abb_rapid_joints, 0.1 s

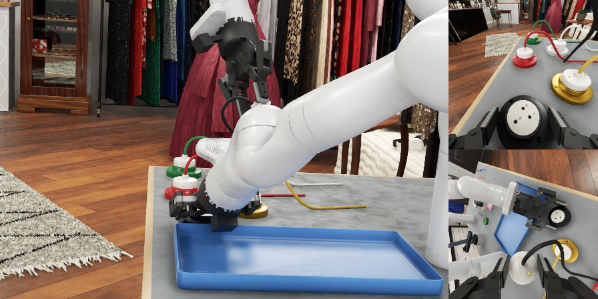R joints -83 51 -51 80 7 93 55, 332 -579 208, -8 66 -75, 34 -69 -64, 44. L joints 55 83 -17 37 -48 19 78, 414 -525 20, 3 -83 -56, -100 -3 0, 74. Camera 695 615 380, -25 -94 -21, -97 25 7
T_ROB_R: MoveAbsJ [-83.0,51.3,-51.1,80.2,7.3,93.5,54.7], vmax, fine, tool0;
T_ROB_R: g_MoveTo 43.6;
T_ROB_L: MoveAbsJ [55.3,83.1,-17.4,36.9,-47.5,18.7,78.2], vmax, fine, tool0;
T_ROB_L: g_MoveTo 73.8;

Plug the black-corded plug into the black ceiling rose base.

T_ROB_R: MoveAbsJ [-81.4,57.5,-55.4,74.1,9.1,96.6,67.2], vmax, fine, tool0;
T_ROB_R: g_MoveTo 34.7;
T_ROB_L: MoveAbsJ [55.3,83.1,-17.3,36.8,-47.5,18.8,78.2], vmax, fine, tool0;
T_ROB_L: g_MoveTo 64.0;
